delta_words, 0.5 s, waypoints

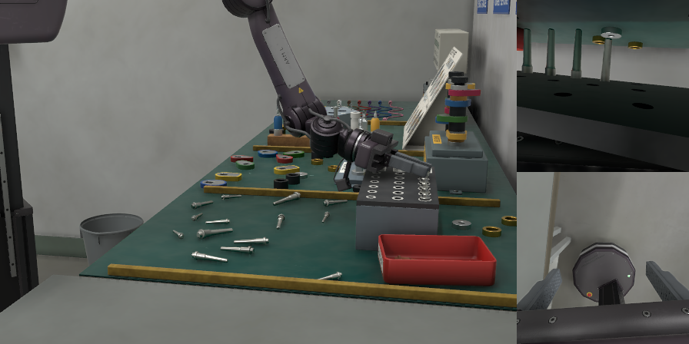R -491 307 808, 0 100 0, -99 0 -13, 110. L 316 296 1263, 86 24 -45, 47 0 88, 17. Base. Camera 1311, 0 23 97, 100 1 0

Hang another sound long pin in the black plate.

R right 2 tipaway 0 L down 6 away 1 tipleft 1 open 15 B500500500
